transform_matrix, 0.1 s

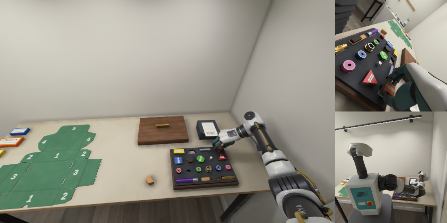R 457 -422 64, 20 13 -97, 17 97 16, 23, tips 15 28 124, 24 67 125, 6 67 125, -10 43 56, -22 42 51. Base. Camera 75 -27 706, 75 -19 -63, -25 -97 0
matrix: -0.967 0.166 0.195 0.457 0.193 0.973 0.129 -0.422 -0.168 0.163 -0.972 0.064; gripper: 0.023; thumb: 0.015 0.028 0.124; index: 0.024 0.067 0.125; middle: 0.006 0.067 0.125; ring: -0.010 0.043 0.056; little: -0.022 0.042 0.051
base: 0.000 0.000 0.000

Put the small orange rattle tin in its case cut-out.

matrix: -0.967 0.167 0.195 0.456 0.194 0.972 0.129 -0.422 -0.168 0.162 -0.972 0.062; gripper: 0.008; thumb: 0.015 0.038 0.122; index: 0.023 0.063 0.124; middle: 0.006 0.061 0.124; ring: -0.011 0.042 0.056; little: -0.021 0.041 0.051
